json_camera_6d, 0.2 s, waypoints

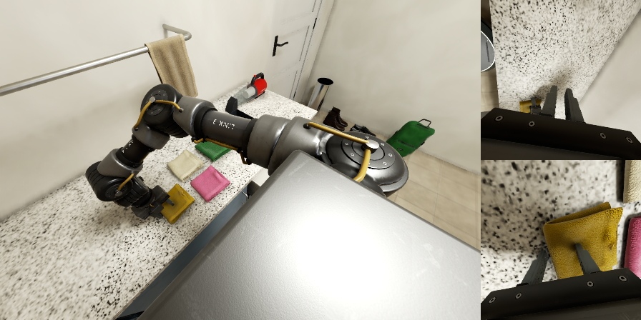R -307 199 649, 9 52 85, 66 -67 34, 54. L -500 256 295, -23 18 96, -73 -68 -5, 16. Base. Head -48 52. Camera 907, 0 -61 -79
{"right": {"position": [-0.307, 0.199, 0.649], "rotation": [-0.748, -0.524, 0.407, 0.657, -0.671, 0.344], "gripper": 0.054}, "left": {"position": [-0.500, 0.256, 0.295], "rotation": [-0.646, 0.706, -0.291, -0.728, -0.685, -0.046], "gripper": 0.016}, "base": [0.000, 0.000, 0.000], "head": [-0.836, 0.909]}

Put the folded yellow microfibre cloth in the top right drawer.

{"right": {"position": [-0.305, 0.198, 0.651], "rotation": [-0.749, -0.523, 0.407, 0.657, -0.670, 0.346], "gripper": 0.046}, "left": {"position": [-0.500, 0.256, 0.295], "rotation": [-0.646, 0.706, -0.291, -0.728, -0.685, -0.046], "gripper": 0.016}, "base": [0.000, 0.000, 0.000], "head": [-0.833, 0.909]}
